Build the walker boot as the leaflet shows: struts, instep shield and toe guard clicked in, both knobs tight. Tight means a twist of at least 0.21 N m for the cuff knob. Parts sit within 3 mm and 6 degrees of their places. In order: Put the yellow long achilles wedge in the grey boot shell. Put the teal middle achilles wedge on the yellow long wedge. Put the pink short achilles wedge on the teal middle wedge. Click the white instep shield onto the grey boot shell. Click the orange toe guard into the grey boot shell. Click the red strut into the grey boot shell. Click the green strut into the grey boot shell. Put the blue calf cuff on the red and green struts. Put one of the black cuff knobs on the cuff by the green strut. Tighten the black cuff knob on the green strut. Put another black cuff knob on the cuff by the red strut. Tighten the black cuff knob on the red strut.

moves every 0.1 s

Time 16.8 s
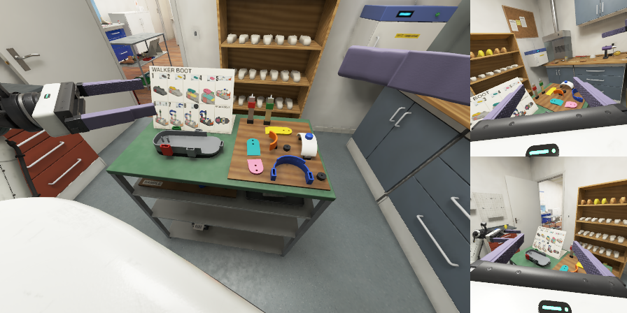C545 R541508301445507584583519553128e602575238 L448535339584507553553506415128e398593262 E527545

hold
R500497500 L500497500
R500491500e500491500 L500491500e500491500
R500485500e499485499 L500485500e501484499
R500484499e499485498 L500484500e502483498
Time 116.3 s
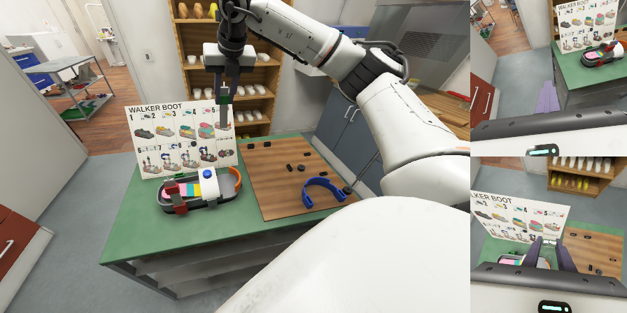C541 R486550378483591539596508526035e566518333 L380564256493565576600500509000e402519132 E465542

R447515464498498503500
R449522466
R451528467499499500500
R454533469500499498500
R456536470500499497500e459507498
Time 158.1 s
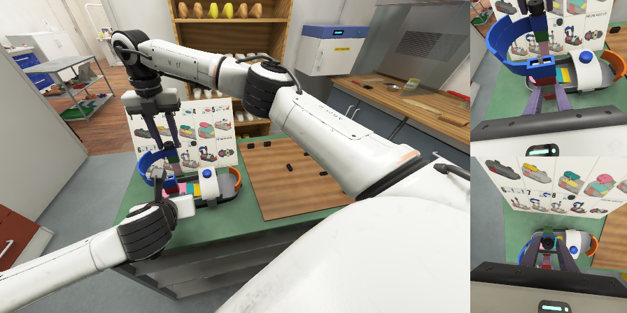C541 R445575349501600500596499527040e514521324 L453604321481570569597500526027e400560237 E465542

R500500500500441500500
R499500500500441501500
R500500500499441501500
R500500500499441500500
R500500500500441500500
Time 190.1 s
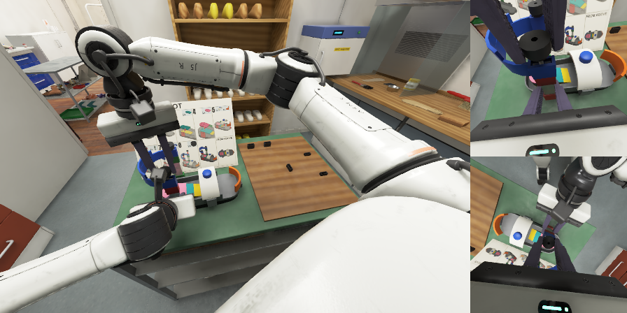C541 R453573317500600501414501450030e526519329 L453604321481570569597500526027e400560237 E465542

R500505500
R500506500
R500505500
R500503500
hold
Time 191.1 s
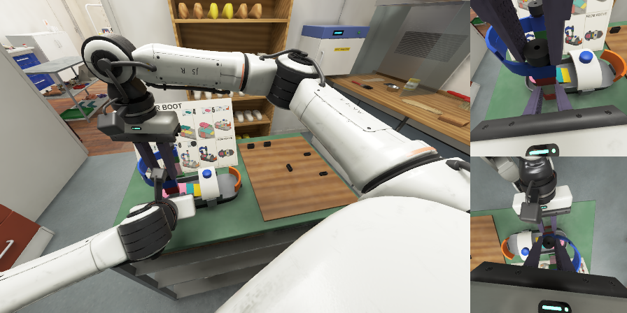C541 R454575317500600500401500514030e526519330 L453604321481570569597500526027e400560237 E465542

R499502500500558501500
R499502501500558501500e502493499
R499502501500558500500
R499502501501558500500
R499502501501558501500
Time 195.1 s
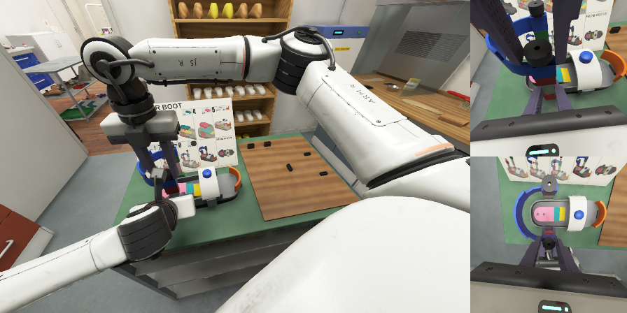C541 R453575317500600500599500512040e528511328 L453604321481570569597500526027e400560237 E465542

R501500500500442500500
R500500500500442500500
R500500500500442500500
R500500500500442500500e500503501
R500500500500442500500
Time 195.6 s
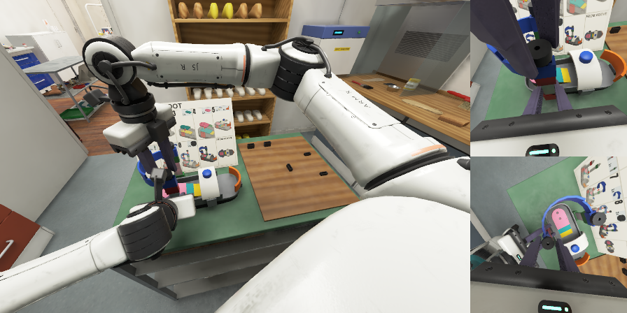C541 R454575317500600501535500594040e528515329 L453604321481570569597500526027e400560237 E465542

R500500499500441500500
R500500500500441500500
R500500500500442500500
R500500500500442499500
R500500500500442499500
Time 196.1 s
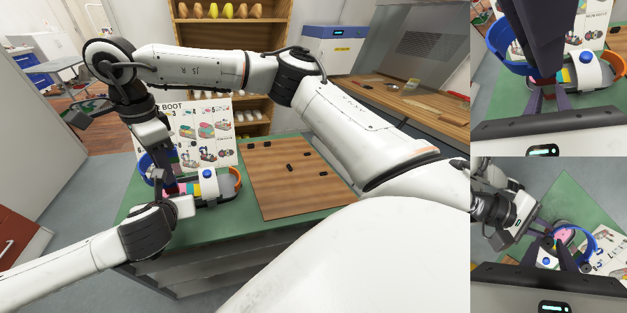C541 R454575317500600500432500574040e527518329 L453604321481570569597500526027e400560237 E465542

R500500500500442500500
R500501500500442500500
R500500500500442500500
R500500500500442500500e499501500
R500500500500442500500
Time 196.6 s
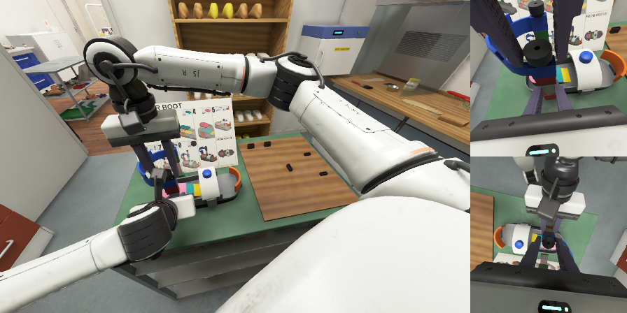C541 R453575317499600500407500463040e527520330 L453604321481570569597500526027e400560237 E465542

R500500500501441500500
R500500500501441499500
R500500500500442499500
R500500500500444500500
R500500500500462500500
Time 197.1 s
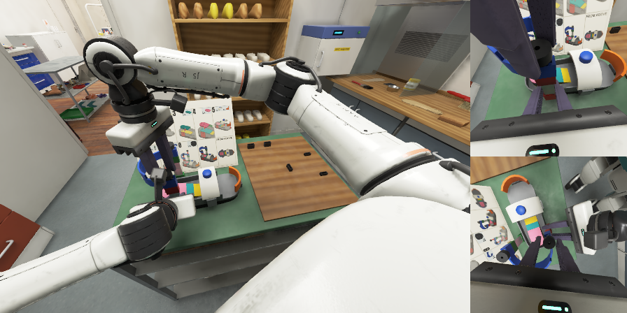C541 R453575317500600500479500402040e526522330 L453604321481570569597500526027e400560237 E465542

R500500500500484500500
hold
hold
R500500500500501500460
hold
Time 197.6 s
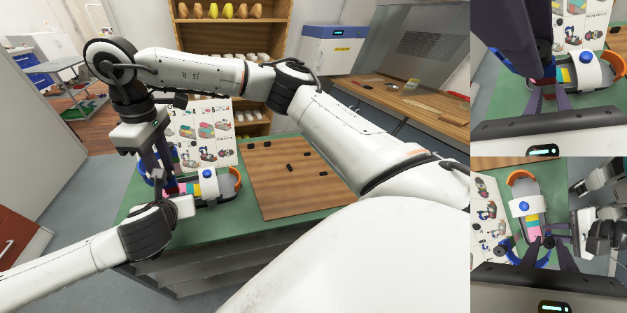C541 R453575317500600500492500400040e526523330 L453604321481570569597500526027e400560237 E465542

hold
hold
hold
hold
R501500501501502500500
R501500501501520500500
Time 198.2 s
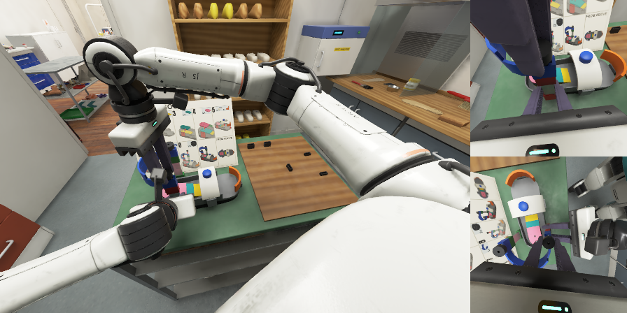C541 R453575317500600500492500400030e526523330 L453604321481570569597500526027e400560237 E465542

R500500501500543500500
R500500501500555500500
R500500501500558500500e500493499
R500500500500558500500
R500500500500559500500
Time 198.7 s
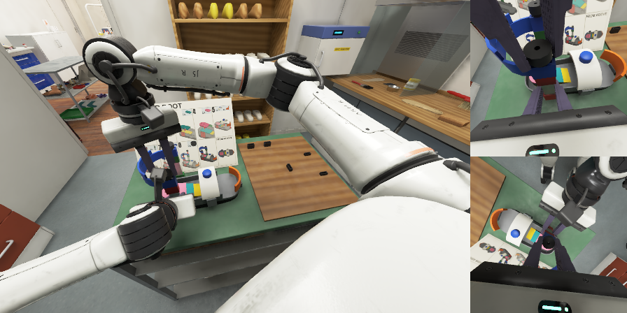C541 R453575317500600500414500450030e527520330 L453604321481570569597500526027e400560237 E465542

R500500500500559500500
R500500500500558500500
R500500500500558500500
R499500500500558501500
R499500500500558501500
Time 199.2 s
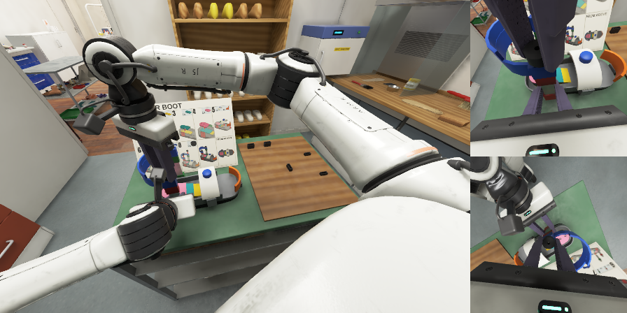C541 R454575317500600500416500554030e527519330 L453604321481570569597500526027e400560237 E465542

R499500500500558500500
R499500500500559500500e500491498
R499500500501559501500
R498500501501558501500
R498500501500557501500
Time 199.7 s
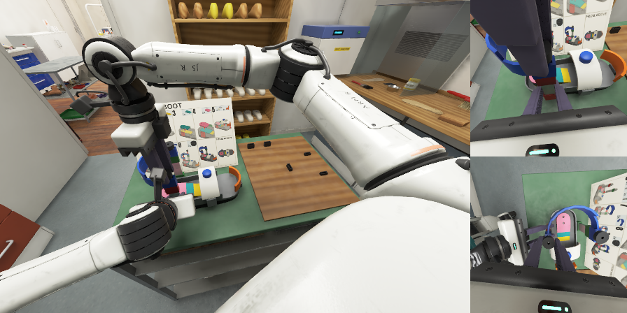C541 R454575317500600500499500600030e527515329 L453604321481570569597500526027e400560237 E465542

R498500501501546501500
R498500501501530501500
R499500502501521501500
R499500502501519501500
R499500502501520500500
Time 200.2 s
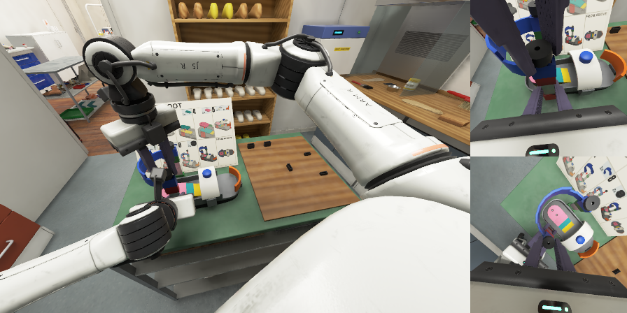C541 R454575317500600500564500577030e528514329 L453604321481570569597500526027e400560237 E465542

R499500502501521500500
R499500502501532501500
R499500502501546501500
R499500502501543500500
R499500502501530500500
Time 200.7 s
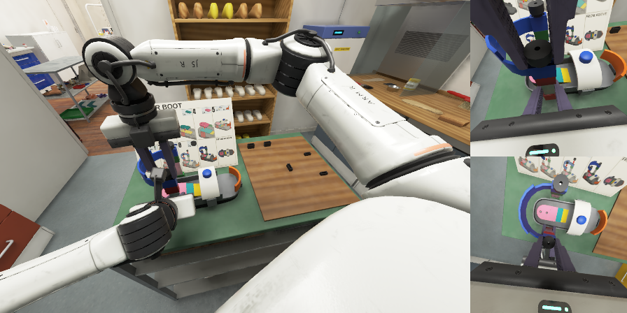C541 R454575317500600500597500523030e528512328 L453604321481570569597500526027e400560237 E465542

R499500502501522500500
R499500502501520500500
R499500502501519500500
R500500502501520500500
R500500502501532500500e501492498
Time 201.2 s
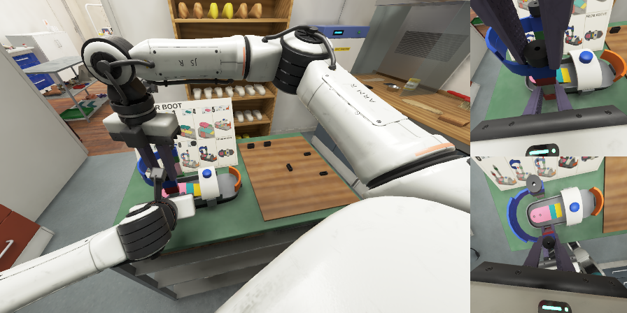C541 R453575317500600500599500484030e528510328 L453604321481570569597500526027e400560237 E465542

R500500502501548500500
R500500502501556500500
R500500502501556500500
R500500502501539500500
R500500502501516500500
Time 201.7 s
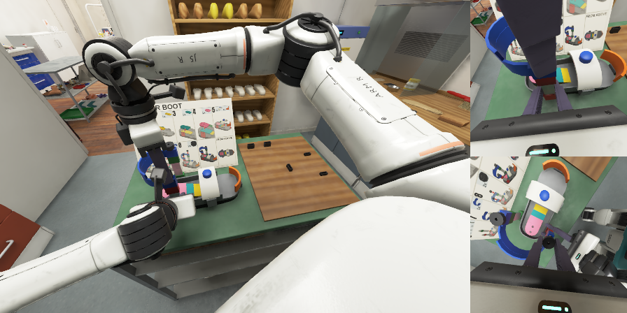C541 R453576317500600500550500414030e528507327 L453604321481570569597500526027e400560237 E465542

hold
hold
R501500502501500500510
hold
hold
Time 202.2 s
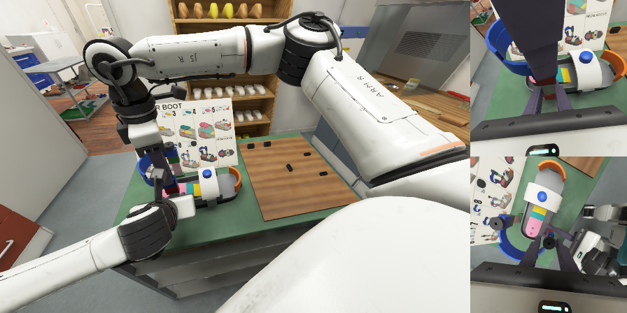C541 R454576317500600500547500412040e528506327 L453604321481569569597500526027e400560237 E465542

R500500500
R500500500500490500500
R500499500500468500500
R501499500500450500500
R501499500500443500500
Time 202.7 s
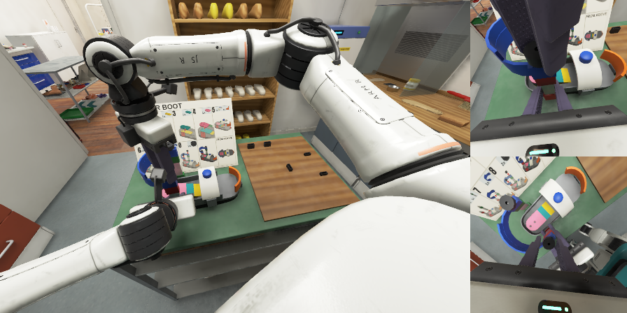C541 R454575317500600500579501439040e528508327 L453604321481569569597500526027e400560237 E465542

R500500500500441500500
R500500500501441499500
R500500500501442500500
R500500499500442500500e500504501
R500500500500442500500
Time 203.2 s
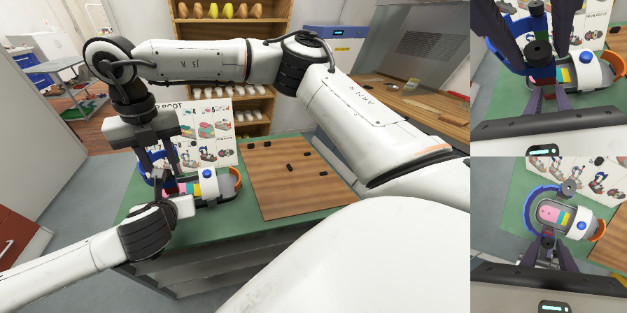C541 R454575317500600501590500543040e528512328 L453604321481569569597500526027e400560237 E465542

R500500500500442500500
R500500500500442499500
R500500500500441499500
R499500500500441500500
R500500500500442500500
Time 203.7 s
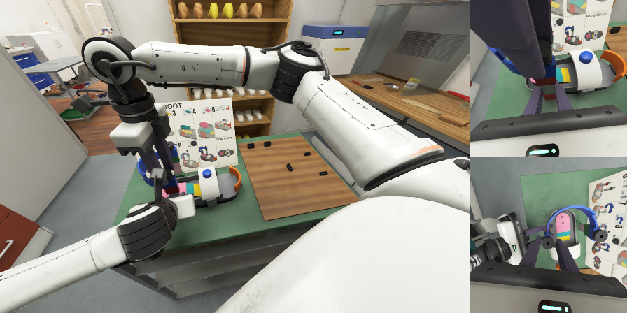C541 R454575317500600501491499600040e527516329 L453604321481569569597500526027e400560237 E465542

R501500500500442500500
R500500500500442500500
R500500500500442500500
R500500500500442499500e500501500
R500500500500441499500
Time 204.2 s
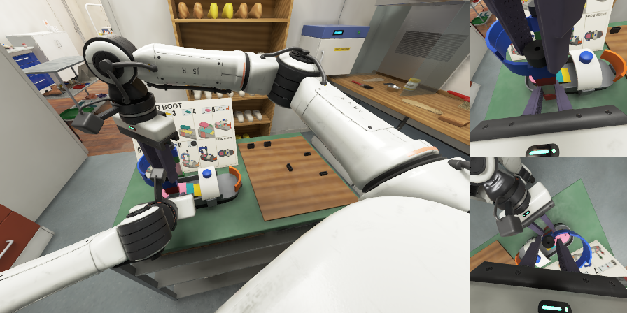C541 R454575317500600501407500538040e527519330 L453604321481569569597500526027e400560237 E465542

R500500500500441500500
R500501500500442500500
R500500500500442500500
R500500499500442499500
R500500500500442500500
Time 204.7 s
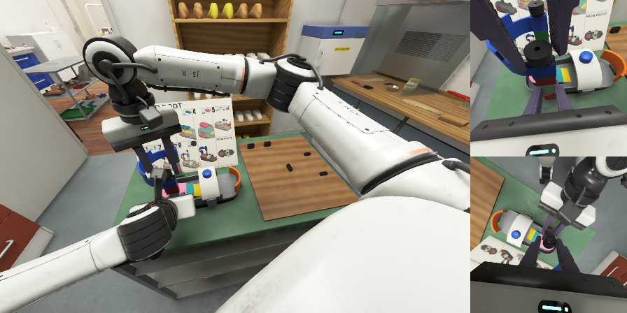C541 R454575317500600500424500435040e526521330 L453604321481569569597500526027e400560237 E465542

R500500500500442500500
R501500500501442500500
R500500500501450500500
R500500500500473500500
hold
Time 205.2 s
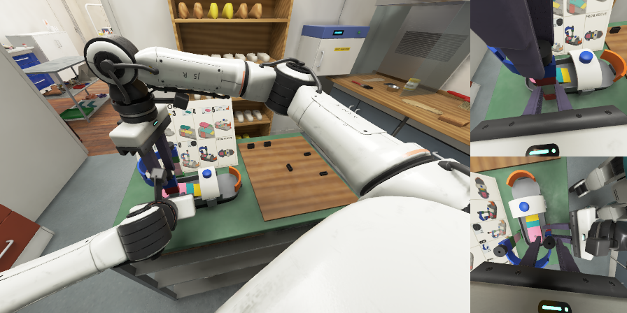C541 R454575317499600500492500400040e526523330 L453604321481569569597500526027e400560237 E465542

hold
R500500500500500500460
hold
hold
hold
hold
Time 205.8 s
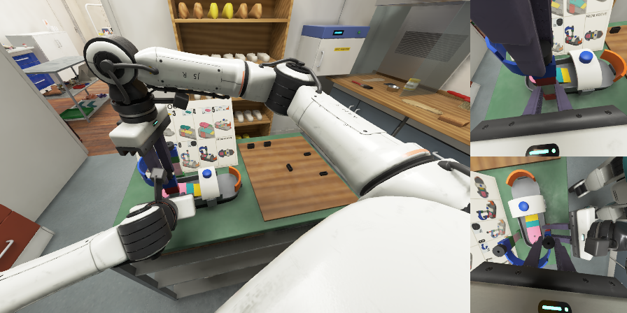C541 R454575317499600500493500400031e526523330 L453604321481570569597500526027e400560237 E465542

hold
R500500501501502500500
R500500501501520500500
R500500501500543500500e500493499
R500500501500555500500
